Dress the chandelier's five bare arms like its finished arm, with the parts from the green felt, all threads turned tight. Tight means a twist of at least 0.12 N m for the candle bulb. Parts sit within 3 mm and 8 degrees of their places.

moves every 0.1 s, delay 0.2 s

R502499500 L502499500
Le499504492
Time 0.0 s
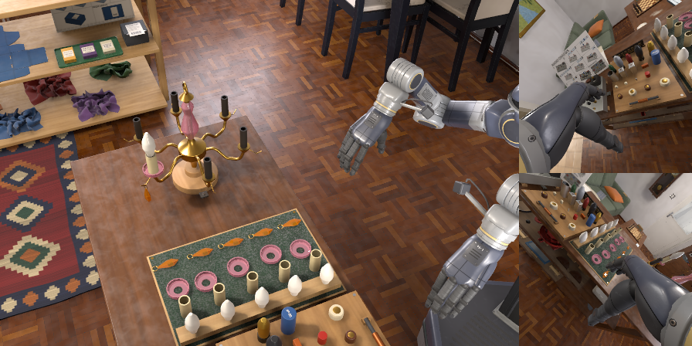C546 R568753506500600500424500435096t515488623i521606624m504606625r487607622l472604602e624757562 L595742402500600500576500565096t515512623i521394624m504394625r487393622l472396602e662745446

Le498509479
Le499513470
L501500499e499510468
Le500508468
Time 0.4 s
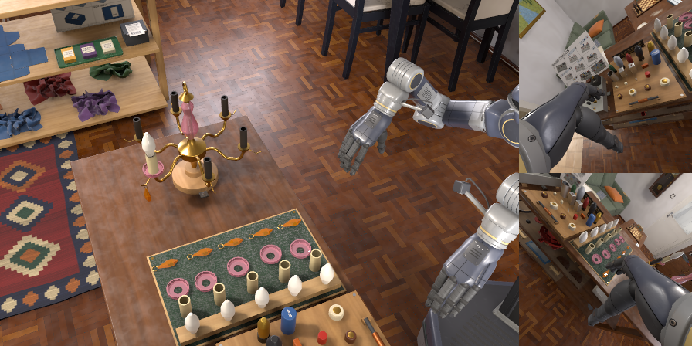C546 R568753506500600500424500435096t515488623i521606624m504606625r487607622l472604602e624757562 L595742402500600500576500565096t515512623i521394624m504394625r487393622l472396602e662747442

R501499500 Le501506468
Le501503468
Le502501468
Le503499468
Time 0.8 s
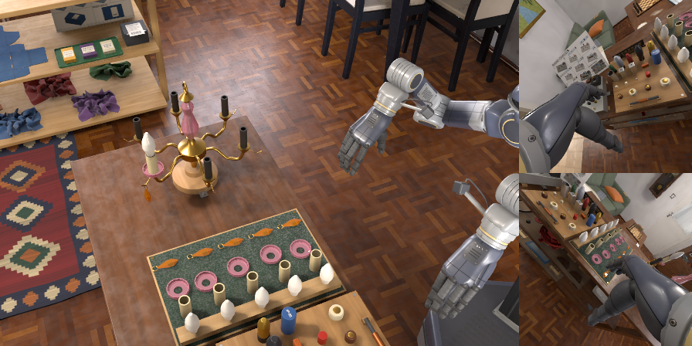C546 R568753506500600500424500435096t515488623i521606624m504606625r487607622l472604602e624757562 L595742402500600499576500565096t515512623i521394624m504394625r487393622l472396602e662751427

Le504497469
Le504494469
Le504491470
Le505490471
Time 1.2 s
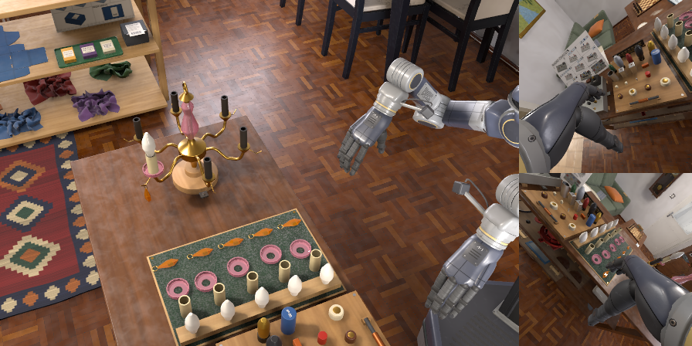C546 R568753506500600500424500435096t515488623i521606624m504606625r487607622l472604602e624757562 L595742402500600500576500565096t515512623i521394624m504394625r487393622l472396602e663751413

Le506488471
Le506485472
Le507483473
Le507481475
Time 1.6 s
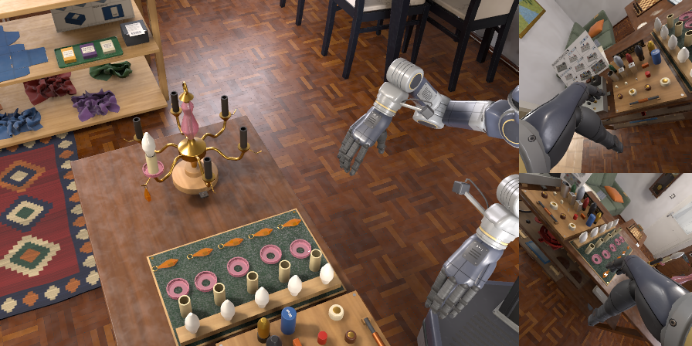C546 R568753506500600500424500435096t515488623i521606624m504606625r487607622l472604602e624757562 L595742402500600500576500565096t515512623i521394624m504394625r487393622l472396602e666747400

R502500499 L503499499e508484478
R504501497 L505499497501501501500e507490484
R507502493500499500500 L508498495501502501500e507498488
R510503489 L513497491502503502500e509504488
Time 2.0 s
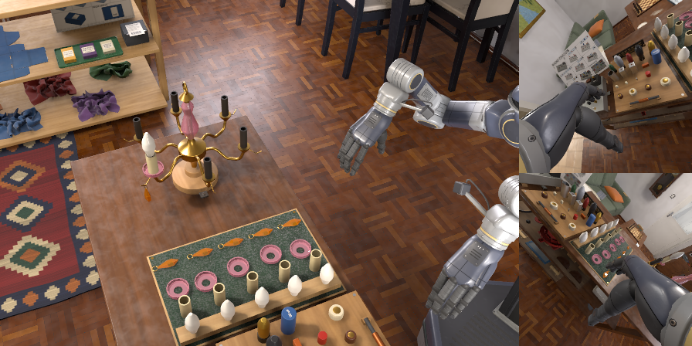C546 R568753505500600500424500435096t515488623i521606624m504606625r487607622l472604602e624757562 L595742401500600500576500565096t515512623i521394624m504394625r487393622l472396602e669739389

R513505484500498500500 L518496486502503502500
R517507479 L523495482503504503500
R520509476500498500500 L527495479503505503500
R522510473500497500500 L530495477503506503500
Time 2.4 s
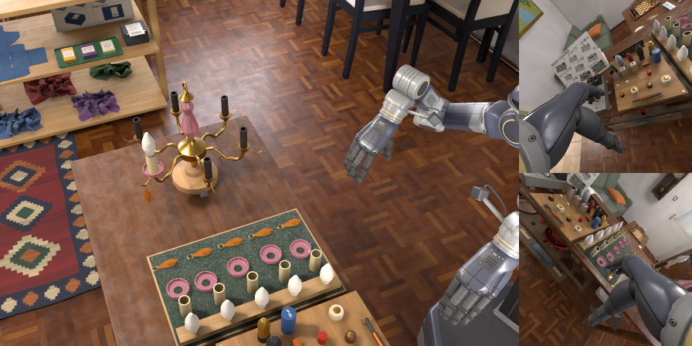C546 R572756500501600500425500433096t515488623i521606624m504606625r487607622l472604602e624759560 L601741397497600502579501562096t515512623i521394624m504394625r487393622l472396602e674740382

R524511470500497501500e497507492 L532494475504507504500
R525512467500496500500 L535494472504507504500
R527512466500496500500 L537494471504508504500
R528513464500496500500 L538493470504508504500
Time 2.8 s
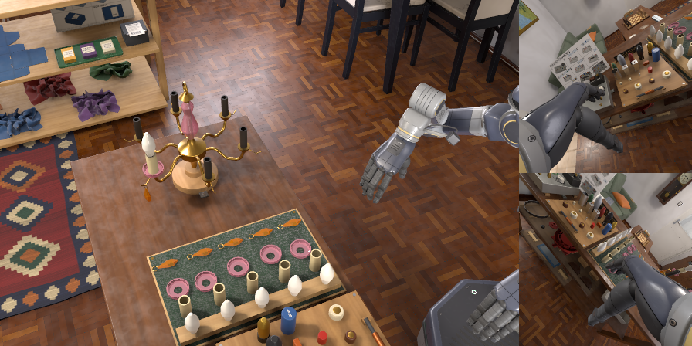C546 R582761487500600500428500430096t515488623i521606624m504606625r487607622l472604602e624763557 L614739386492599508584503554096t515512623i521394624m504394625r487393622l472396602e684747374

R529514463500496500500 L539493469505508504500
R529514462499496500500e487505481 L540493468505508504500
R529514462499496500500e485503479 L540493468504508504500
R529514463500496500500e483503475 L540493469504508504500
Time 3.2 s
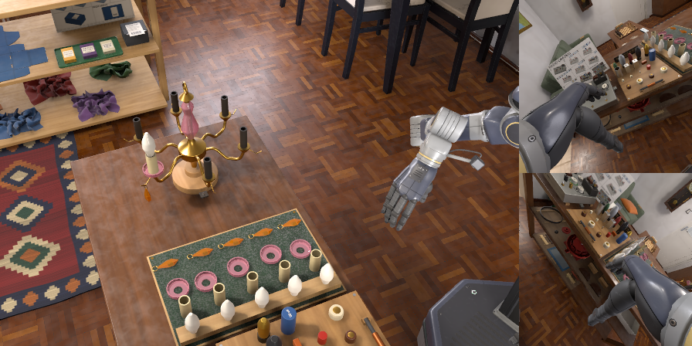C546 R594767471500600500433500426096t515488623i521606624m504606625r487607622l472604602e619766550 L631736373487598516590505543096t515512623i521394624m504394625r487393622l472396602e697754368

R529514464500497500500e483503471 L539494469505508504500
R528513465500497500500e483504470 L537494470505508505500
R527513467499496500500e486502469 L535494472504508504500
R525512469499496500500 L532494475503507503500e520496492
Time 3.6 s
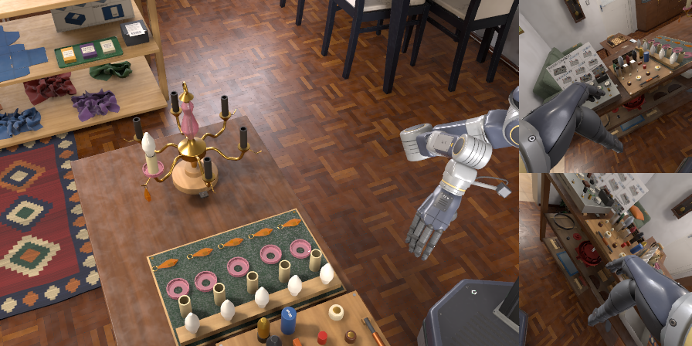C546 R607774454500600500437501423096t515488623i521606624m504606625r487607622l472604602e612767539 L648733359482595525594510532096t515512623i521394624m504394625r487393622l472396602e710757365

R522511472500497500500 L530494478503506503500e527493490
R520510475500497500500 L527495479503505503500e532491490
R518508478 L523496482503505503500e531491492
R515507482499498500500 L518496486502504502500e525491494
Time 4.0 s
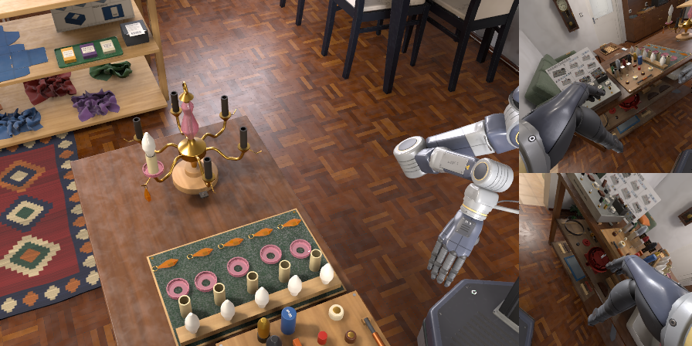C546 R618779440500600501441501419096t515488623i521606624m504606625r487607622l472604602e606768524 L662730349480593532597514522096t515512623i521394624m504394625r487393622l472396602e720756361

R511506486 L514497490501502501500e519492496
R507503491500499500500 L509498495501501501500e513495498
R504501496 L504499498501501501500e508497499
R502500499
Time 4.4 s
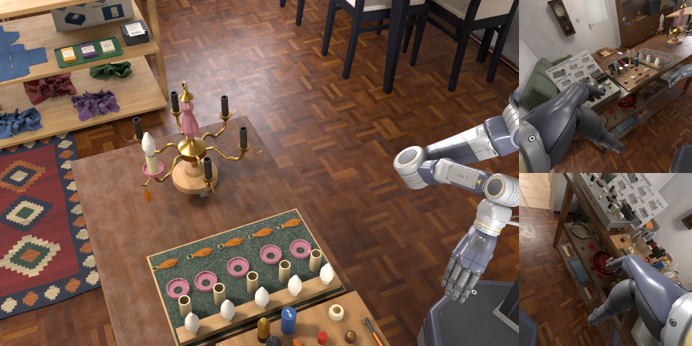C546 R624782432500600500443500418096t515488623i521606624m504606625r487607622l472604602e605769515 L670729343479591535597516518096t515512623i521394624m504394625r487393622l472396602e732752358

L501499501
hold
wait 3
L500499502
R500499502 L500499503
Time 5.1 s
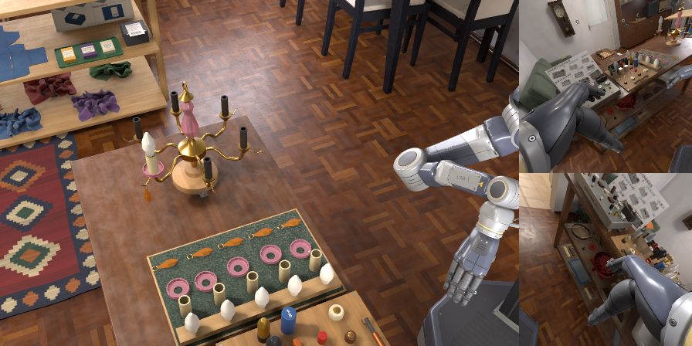C546 R624782431500600500443500418096t515488623i521606624m504606625r487607622l472604602e604769513 L670729342478591536597516517096t515512623i521394624m504394625r487393622l472396602e734751358

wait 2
R501500501 L501499501
hold
R501497501 L501496501
R500491501e501492501 L500490501e499491500
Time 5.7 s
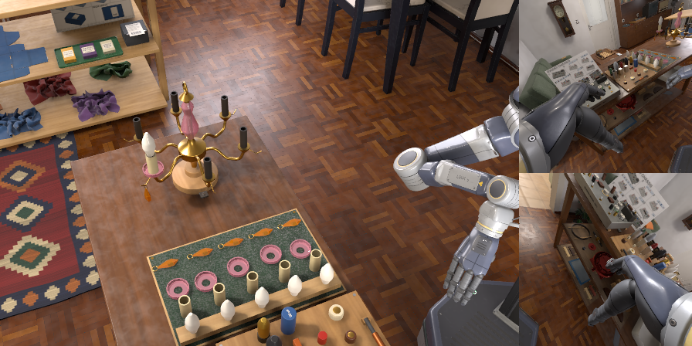C546 R624782432500600500443500418096t515488623i521606624m504606625r487607622l472604602e604769513 L670729342478591536597516517096t515512623i521394624m504394625r487393622l472396602e734751358

R500484501e502484502 L500483502e500484500
R500478502e500479501 L501478502e500479500
R501474502e498477497 L501474501e499476498
R501474501e498478497 L500474501e498476498
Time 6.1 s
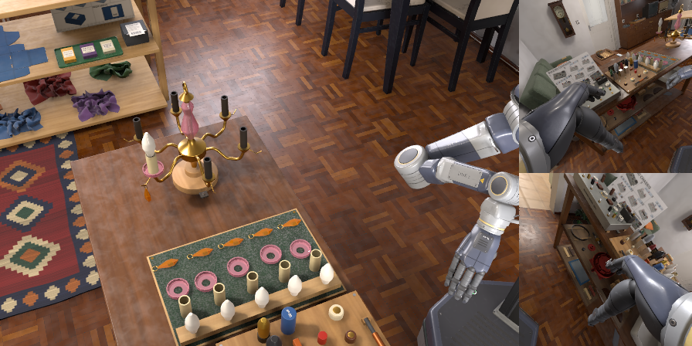C546 R624778432500600500443500418096t515488623i521606624m504606625r487607622l472604602e604765513 L670725342478591536597516517096t515512623i521394624m504394625r487393622l472396602e734747358

R500478500e500480499 L500478501e499479500
R500479501e500479501 L500479501e500479500
R500478501e500478501 L501478502e500479500
R500478501e500479501 L501478502e499479500
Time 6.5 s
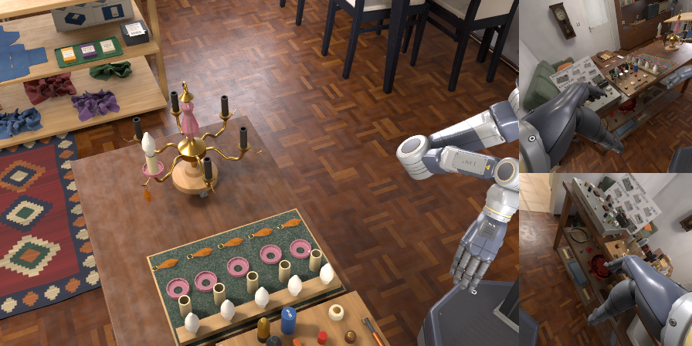C546 R624767432500600500443500418096t515488623i521606624m504606625r487607622l472604602e604755512 L670714342478591536597516517096t515512623i521394624m504394625r487393622l472396602e734737358

R501479501e500479500 L500478501e499479500
R501479501e500479500 L500478501e499478500
R500480501e501479502 L500480502e500480500
R500485501e503481505 L501485502e501484502
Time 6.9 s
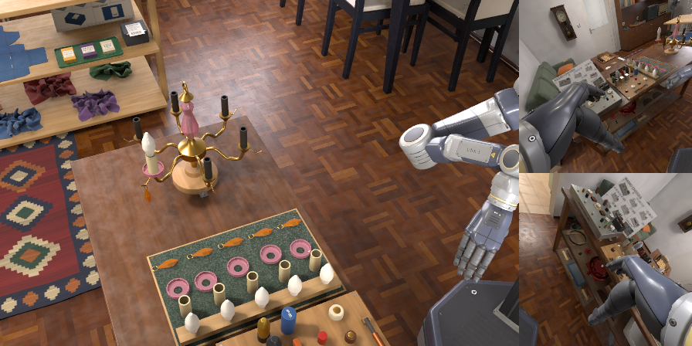C546 R624758432500600500443500418096t515488623i521606624m504606625r487607622l472604602e604745512 L670704342478591536597516517096t515512623i521394624m504394625r487393622l472396602e734727358

R500492502e502489504 L501491501
R501497502
hold
hold
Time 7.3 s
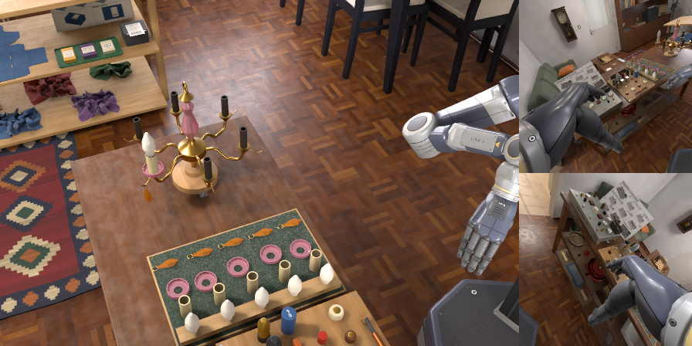C546 R624751432500600500443500418096t515488623i521606624m504606625r487607622l472604602e605738513 L670698342478591536597516517096t515512623i521394624m504394625r487393622l472396602e734720358

hold
hold
B501499499
B505494498
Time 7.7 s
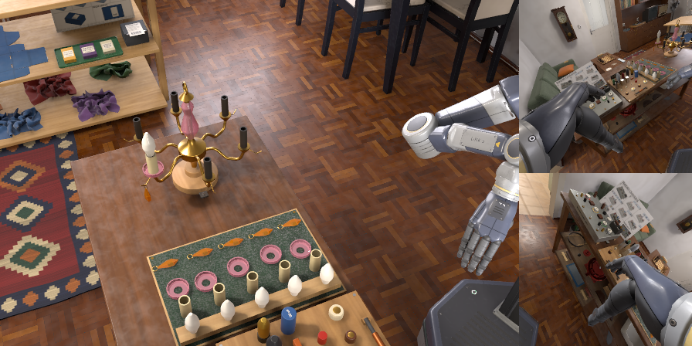C546 R624751432500600500443500418096t515488623i521606624m504606625r487607622l472604602e604738513 L670698342478591536597516517096t515512623i521394624m504394625r487393622l472396602e734720358

B511487496
B518481493
B523475490
B528470488
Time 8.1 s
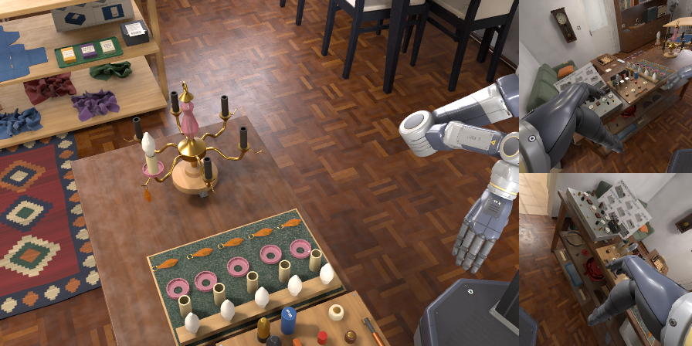C546 R620751433500600500443500418096t515488623i521606624m504606625r487607622l472604602e601738514 L665698343478591536597517516096t515512623i521394624m504394625r487393622l472396602e729720359

B532465486
B536460485
B539456484
B541453482
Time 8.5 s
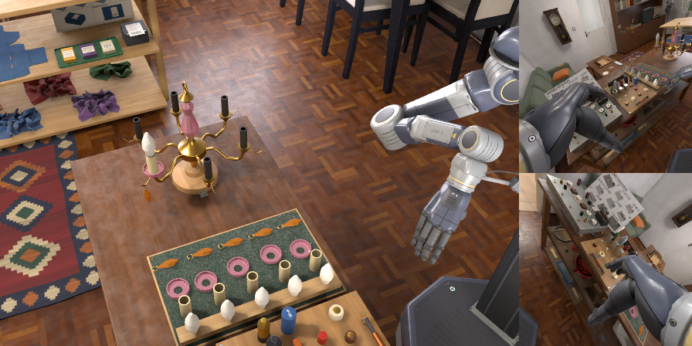C546 R598751439500600500439501421096t515488623i521606624m504606625r487607622l472604602e585738521 L639698348480591537598516512096t515512623i521394624m504394625r487393622l472396602e707720360

L499499503 B543451481
B545450481
B546450481
B545450481
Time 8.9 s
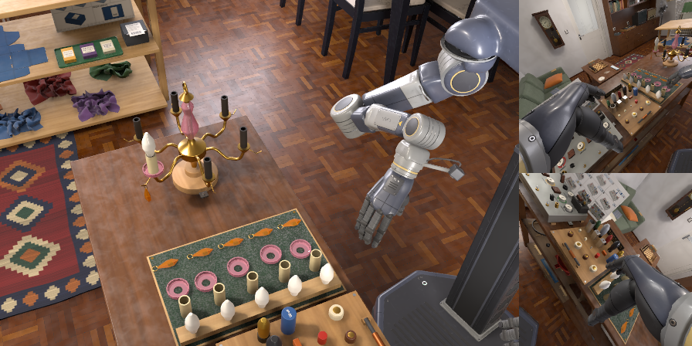C546 R567751450500600500435500424096t515488623i521606624m504606625r487607622l472604602e560738532 L604698357482591538598516507096t515512623i521394624m504394625r487393622l472396602e673720365

B544451481
B542453482
B539456483
B536460485
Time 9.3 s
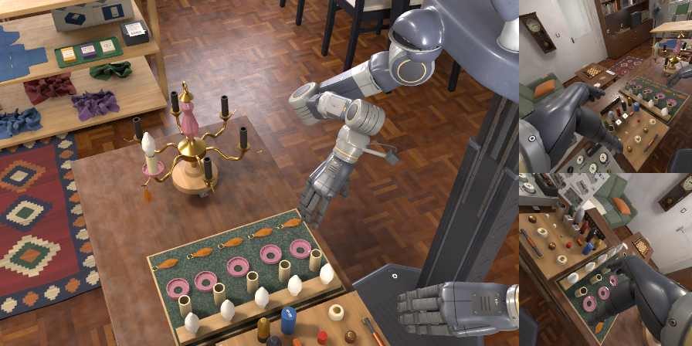C546 R536751463500600500431500428096t515488623i521606624m504606625r487607622l472604602e533738545 L567698367485591539599516501096t515512623i521394624m504394625r487393622l472396602e637720372

B532464487
B528469488
B523475490
B518481492
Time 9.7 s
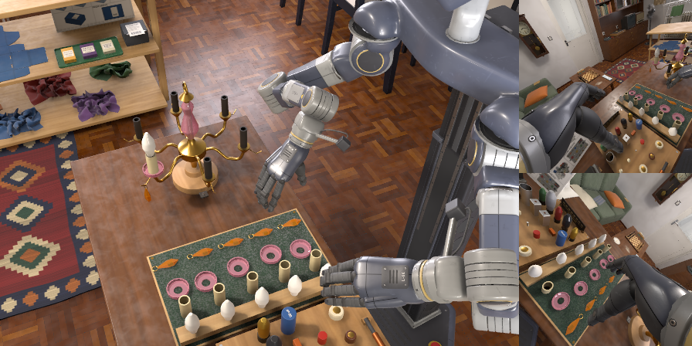C546 R512751475500600500427500431096t515488623i521606624m504606625r487607622l472604602e512738557 L539698378487591540599516497096t515512623i521394624m504394625r487393622l472396602e607720379

B512486495
B506493498
hold
hold
